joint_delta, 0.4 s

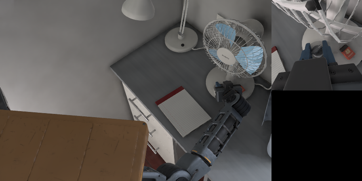R joints 80 52 -59 63 84 -56 -54, 868 -485 59, 80 17 -58, 21 -98 0, 31. Torso joints 295. Camera 145 -376 1092, 53 21 -82, 16 -98 -15

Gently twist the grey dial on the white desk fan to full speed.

R535470451629261557825497
